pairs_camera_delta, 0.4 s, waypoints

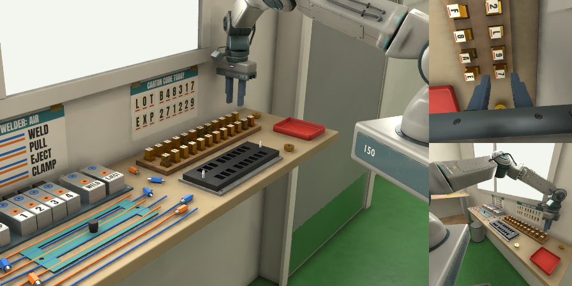R 60 -126 1627, -3 93 37, -79 -25 56, 29. Base. Camera 1329, 3 -93 -37

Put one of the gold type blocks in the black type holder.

position x=-1 y=+36 z=+15 rotation rx=+0.3 ry=-1.0 rz=+0.0 | base forward=+0 left=+0 turn_left=+0.0
